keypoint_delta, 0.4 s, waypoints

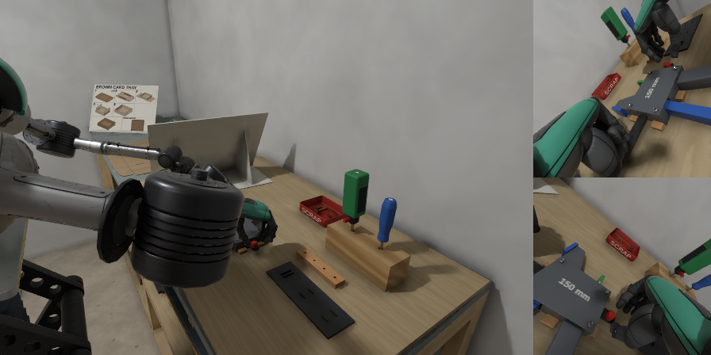R -30 447 646, 6 100 4, 84 -8 53, 23, tips 15 28 124, 21 66 125, 4 66 125, -13 66 122, -28 69 110. L -130 466 819, 27 96 -2, -96 27 10, 0, tips 21 -44 80, 17 -48 125, 7 -43 74, -10 -40 66, -23 -38 59. Base. Camera 508, 0 40 92, 100 0 0

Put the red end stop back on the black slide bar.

R500501500508498505491500495t500505500i500495500m500495500r500494500l501493500 L500501500t500500501i499500500m500500500r500500500l500500500 B500500500
